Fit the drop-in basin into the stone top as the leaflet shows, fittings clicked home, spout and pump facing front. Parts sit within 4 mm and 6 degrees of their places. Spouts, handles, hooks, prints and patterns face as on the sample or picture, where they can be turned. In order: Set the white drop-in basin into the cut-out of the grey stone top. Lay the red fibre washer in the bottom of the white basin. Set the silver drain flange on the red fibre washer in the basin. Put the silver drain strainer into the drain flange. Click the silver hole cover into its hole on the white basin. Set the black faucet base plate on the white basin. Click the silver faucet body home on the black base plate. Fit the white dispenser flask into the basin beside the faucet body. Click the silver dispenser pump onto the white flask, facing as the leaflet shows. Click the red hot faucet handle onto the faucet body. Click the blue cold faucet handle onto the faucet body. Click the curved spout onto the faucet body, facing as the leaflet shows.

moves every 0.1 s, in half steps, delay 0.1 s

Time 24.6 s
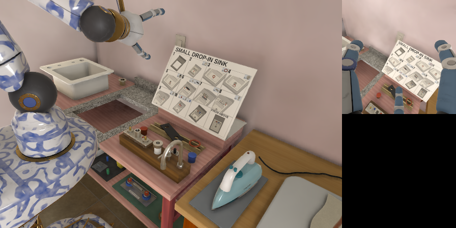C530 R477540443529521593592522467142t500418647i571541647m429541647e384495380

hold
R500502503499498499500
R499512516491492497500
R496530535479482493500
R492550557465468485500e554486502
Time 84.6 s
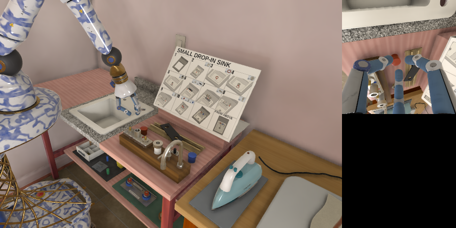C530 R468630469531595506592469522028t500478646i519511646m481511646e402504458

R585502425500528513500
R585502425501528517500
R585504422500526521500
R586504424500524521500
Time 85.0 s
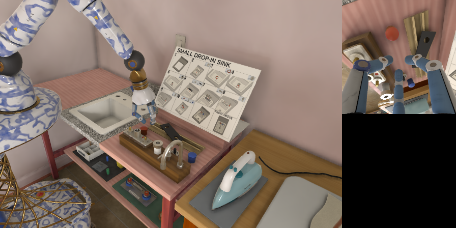C530 R483631455523597501597477504028t500478646i519511646m481511646e414513454

R585506425500522521500
R581510430500520518500
R574516435501516514500
R553526453501510508500
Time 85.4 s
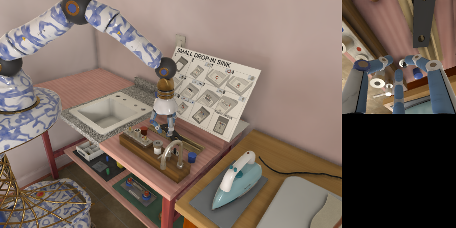C530 R503632437504600499599496485028t500478646i519511646m481511646e429531448

R532532472500506503500
R515520489
hold
R502498501
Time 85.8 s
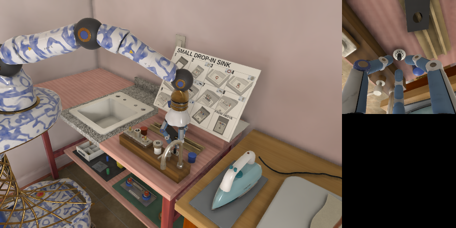C530 R510638430499600500598501480028t500478646i519511646m481511646e436546443

hold
R500502500
R498518499
R500536497
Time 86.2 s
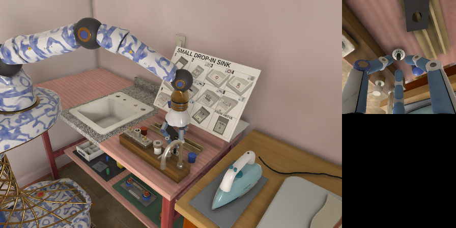C530 R511638430500600500598500480028t500478646i519511646m481511646e436546443

R500540497
R498534499
R499520502
hold
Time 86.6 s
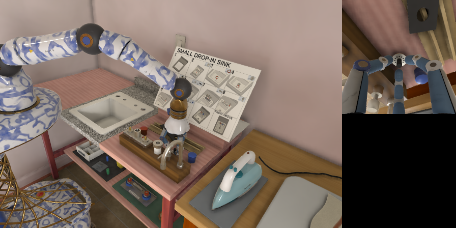C530 R510646430500600500598500480028t500478646i519511646m481511646e437550443

R500500500
Rt500502500i498499500m502499500
Rt500504500i496498500m504498500
Rt500504500
Rt500504500i496498500m504498500
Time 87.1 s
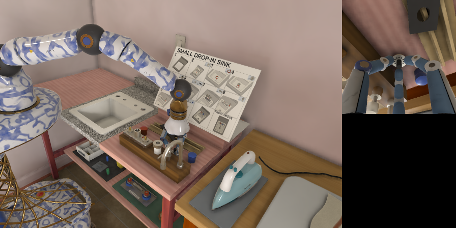C530 R510647430500600500598500480024t500480646i517510646m483510646e437551443

Rt500504500i496498500m504498500
Rt500504500i496497500m504498500
Rt500504500i496497500m504498500
Rt500504500i496497500m504498500
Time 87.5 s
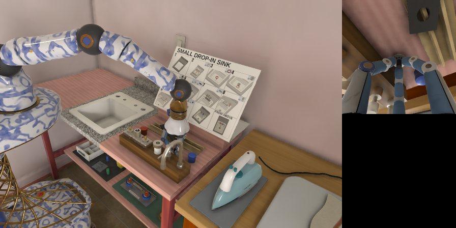C530 R510647430500600500598500480014t500485646i513508646m487507646e437551443

Rt500504500i496498500m504498500
Rt500501500i499500500m501500500
Rt500503498i495497497m505497497
Rt500507496i490494494m510494494
Rt500509495i487493492m513493492
hold
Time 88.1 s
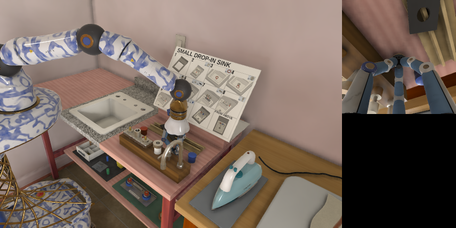C530 R510647430500600500598500480007t500488646i510506647m490506646e437551443

Rm511494493
hold
hold
R500478500
R497458503
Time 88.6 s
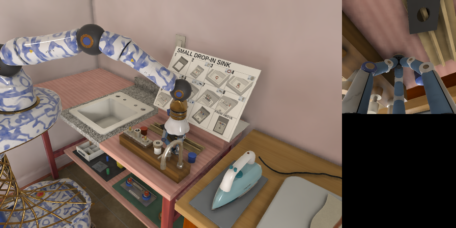C530 R510647430500600500598500480006t500489646i510505646m490505646e437551443

R476454522500496494500
R451464545499490492500
R431474562497484485500
R420484569498480480500
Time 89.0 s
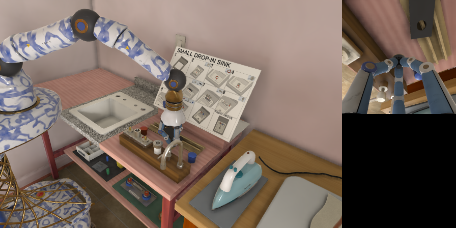C530 R505639435504600500598496483006t500489646i509505646m490505646e432537446

R413490573498476477500
R413494573498474477500
R415496575498474480500
R415498572499472483500
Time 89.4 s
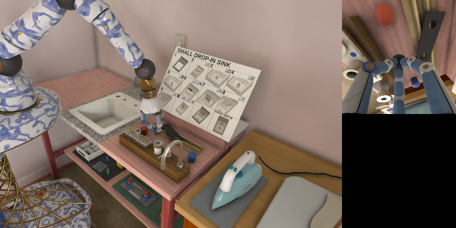C530 R489636450521598500598479500006t500489646i509505646m490505646e418517453

R415500572499470486500
R418500572498470490500
R419502573498468496500
R420504571497468500500
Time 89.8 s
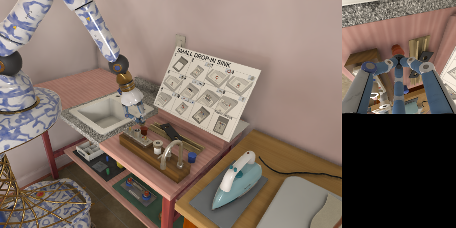C530 R473635464532595504593468518006t500489646i509505646m490505646e407508458

R420506571498468506500
R420510571497470510500
R422516570494470513500
R425524570493470518500
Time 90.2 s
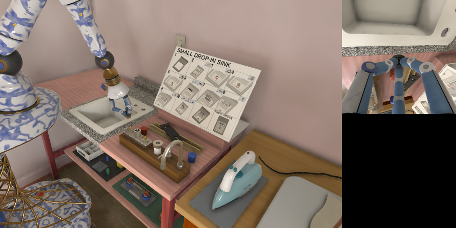C530 R454637481528595509585470543006t500489646i509505646m490505646e401505464

R427534569492472519500
R431544565490474521500
R438558560490474521500
R447570552489476519500
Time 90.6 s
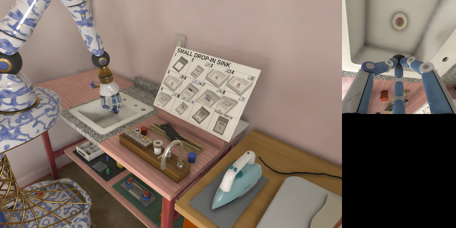C530 R437644496514599507577485562006t500489646i509505646m490505646e400508476

R463578537490482515500
R476580522492486512500
R488570511496490507500
R496554505
